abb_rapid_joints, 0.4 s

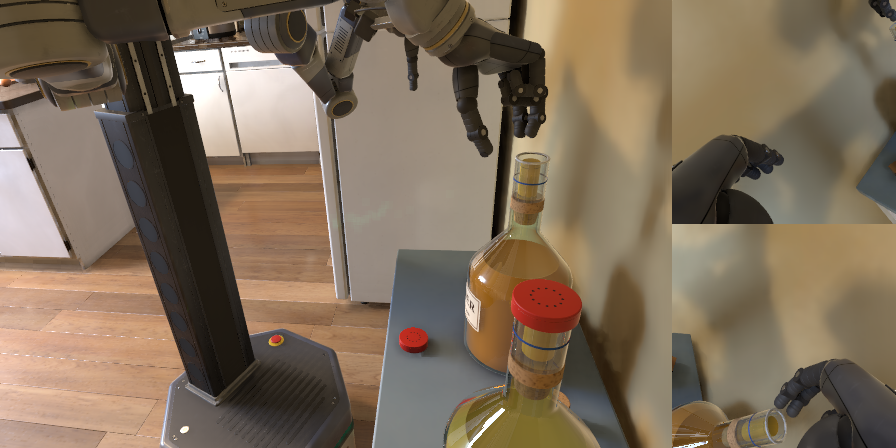R joints 27 105 -90 77 99 -47 -16, 611 -18 1050, 30 -4 -95, 45 89 11, 48, tips 15 15 124, 24 78 125, 7 79 125, -10 40 60, -22 41 54. L joints -88 -51 130 136 64 -89 14, 388 321 1040, 33 -2 -94, -94 3 -33, 96, tips 15 12 123, 21 -106 124, 4 -106 125, -13 -107 122, -28 -104 102. Torso joints 534. Base. Camera 744 -549 1233, -52 70 -48, 83 55 -9
T_ROB_R: MoveAbsJ [27.4,104.7,-90.4,77.2,98.7,-47.1,-15.6], vmax, fine, tool0;
T_ROB_R: g_MoveTo 48.1;
T_ROB_R: Set_thumb [15.2,15.4,124.2];
T_ROB_R: Set_index [23.9,78.4,125.3];
T_ROB_R: Set_middle [6.7,78.6,124.9];
T_ROB_R: Set_ring [-9.9,39.9,59.7];
T_ROB_R: Set_little [-22.1,41.3,53.6];
T_ROB_L: MoveAbsJ [-88.1,-51.3,130.4,135.5,63.5,-88.8,13.8], vmax, fine, tool0;
T_ROB_L: g_MoveTo 96.0;
T_ROB_L: Set_thumb [15.0,12.0,123.1];
T_ROB_L: Set_index [21.1,-105.7,124.2];
T_ROB_L: Set_middle [4.0,-106.2,125.3];
T_ROB_L: Set_ring [-12.6,-106.9,121.5];
T_ROB_L: Set_little [-28.1,-104.4,102.2];
Set_torso [533.8];
Set_base [0.0,0.0,0.0];

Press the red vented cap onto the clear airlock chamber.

T_ROB_R: MoveAbsJ [36.0,103.0,-94.5,96.7,78.4,-45.4,19.2], vmax, fine, tool0;
T_ROB_R: g_MoveTo 55.8;
T_ROB_R: Set_thumb [15.5,11.1,124.1];
T_ROB_R: Set_index [23.9,81.7,125.2];
T_ROB_R: Set_middle [6.7,82.3,125.1];
T_ROB_R: Set_ring [-9.9,40.4,64.2];
T_ROB_R: Set_little [-21.4,39.4,59.3];
T_ROB_L: MoveAbsJ [-88.1,-51.1,130.1,135.5,63.2,-88.7,13.7], vmax, fine, tool0;
Set_torso [534.6];
Set_base [-0.1,0.0,0.0];
